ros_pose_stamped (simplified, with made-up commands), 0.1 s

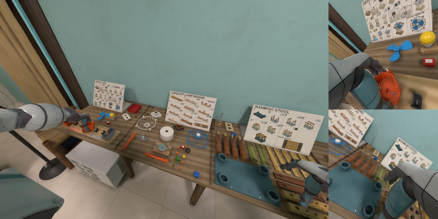R 490 -429 1020, 0 -1 -100, 100 0 0, 119, tips 21 -14 152, 30 130 154, 6 130 154. L 553 904 854, 0 0 -100, -72 -69 0, 84, tips 22 -7 153, 34 -111 155, 9 -111 155. Base. Camera 126 30 1552, 76 27 -60, 34 -94 0
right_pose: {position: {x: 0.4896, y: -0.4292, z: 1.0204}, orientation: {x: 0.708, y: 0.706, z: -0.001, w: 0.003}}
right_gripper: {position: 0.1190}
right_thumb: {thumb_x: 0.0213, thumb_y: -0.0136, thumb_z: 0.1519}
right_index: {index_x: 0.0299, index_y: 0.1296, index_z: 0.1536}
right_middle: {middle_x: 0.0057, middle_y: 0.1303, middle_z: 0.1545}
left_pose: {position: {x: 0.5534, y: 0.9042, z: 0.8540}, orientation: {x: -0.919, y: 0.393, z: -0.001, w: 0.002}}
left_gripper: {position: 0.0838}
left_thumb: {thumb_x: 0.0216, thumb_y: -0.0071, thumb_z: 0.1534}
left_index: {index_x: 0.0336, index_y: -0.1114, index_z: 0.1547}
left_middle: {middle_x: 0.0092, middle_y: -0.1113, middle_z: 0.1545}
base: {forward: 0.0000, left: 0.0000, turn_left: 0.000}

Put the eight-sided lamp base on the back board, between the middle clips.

right_pose: {position: {x: 0.4894, y: -0.4294, z: 1.0205}, orientation: {x: 0.708, y: 0.706, z: -0.001, w: 0.003}}
right_thumb: {thumb_x: 0.0212, thumb_y: -0.0135, thumb_z: 0.1519}
right_index: {index_x: 0.0300, index_y: 0.1295, index_z: 0.1536}
right_middle: {middle_x: 0.0057, middle_y: 0.1302, middle_z: 0.1545}
left_pose: {position: {x: 0.5538, y: 0.9033, z: 0.8490}, orientation: {x: -0.919, y: 0.393, z: -0.001, w: 0.003}}
left_gripper: {position: 0.0690}
left_thumb: {thumb_x: 0.0226, thumb_y: -0.0387, thumb_z: 0.1502}
left_index: {index_x: 0.0326, index_y: -0.0960, index_z: 0.1546}
left_middle: {middle_x: 0.0082, middle_y: -0.0947, middle_z: 0.1524}
base: {forward: 0.0000, left: -0.0001, turn_left: 0.000}
